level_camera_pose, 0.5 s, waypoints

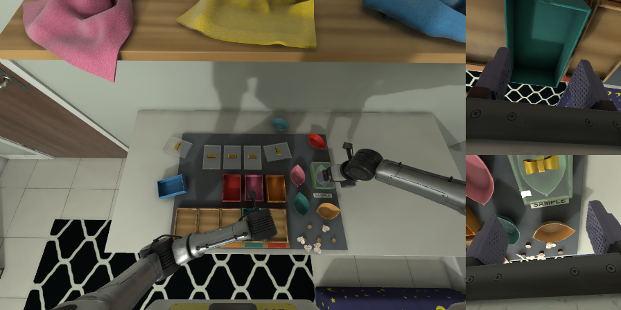R 395 691 171, 0 100 0, 100 0 0, 94. L 83 730 4, 0 100 0, 100 0 -1, 72. Base. Head 0 69. Camera 822, 0 93 36, 100 0 0
R599673293500600500600500500094 L521682251500600500600500499072 B500500500 E500500

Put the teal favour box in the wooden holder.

L519684252500600500600500499084
